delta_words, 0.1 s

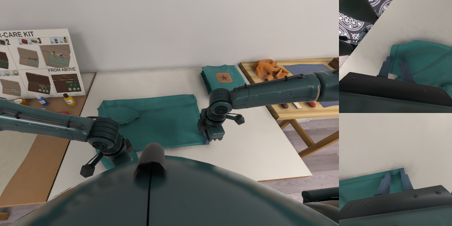R 146 505 274, 0 100 -1, 14 -1 -99, 27. L -157 504 170, 0 100 -1, -62 1 79, 27. Base. Head -6 52. Camera 1300, 0 78 62, 100 0 0

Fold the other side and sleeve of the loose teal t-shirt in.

R down 3 tipaway 0 close 3 L down 3 tipaway 0 close 3
